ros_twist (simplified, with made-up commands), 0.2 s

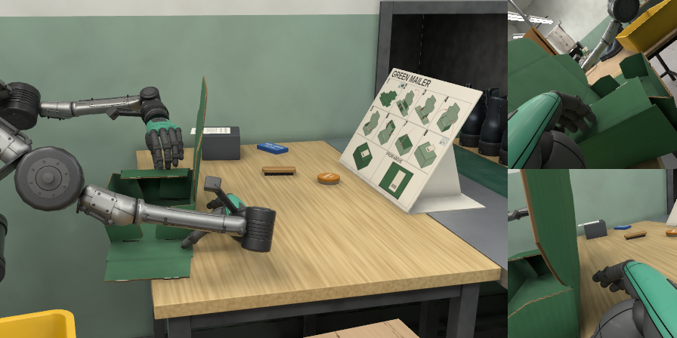R 516 -167 779, -48 67 -56, 64 71 30, 96, tips 20 -16 122, 21 106 124, 4 106 125, -12 107 122, -28 104 102. L 494 88 826, -1 -48 -88, 4 87 -48, 64, tips 15 -5 124, 22 -88 125, 4 -82 124, -12 -88 122, -27 -89 109. Base. Camera 231 -1189 1211, 34 89 -29, 93 -36 0

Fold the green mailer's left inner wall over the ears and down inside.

right_twist: {linear: {x: 0.008, y: -0.009, z: 0.001}, angular: {x: 0.00, y: -0.04, z: -0.19}}
right_gripper: {position: 0.091}
right_thumb: {thumb_x: 0.005, thumb_y: 0.010, thumb_z: 0.006}
right_index: {index_x: 0.000, index_y: 0.000, index_z: 0.000}
right_middle: {middle_x: 0.000, middle_y: 0.000, middle_z: 0.000}
right_ring: {ring_x: 0.000, ring_y: 0.000, ring_z: 0.000}
right_little: {little_x: 0.000, little_y: 0.000, little_z: 0.000}
left_twist: {linear: {x: 0.000, y: 0.000, z: 0.000}, angular: {x: 0.00, y: 0.00, z: 0.00}}
left_gripper: {position: 0.061}
left_thumb: {thumb_x: 0.000, thumb_y: 0.000, thumb_z: 0.000}
left_index: {index_x: 0.000, index_y: 0.000, index_z: 0.000}
left_middle: {middle_x: -0.002, middle_y: -0.019, middle_z: 0.005}
left_ring: {ring_x: 0.000, ring_y: 0.000, ring_z: 0.000}
left_little: {little_x: 0.000, little_y: 0.000, little_z: 0.000}
cmd_vel: {linear: {x: 0.000, y: 0.000}, angular: {z: 0.00}}
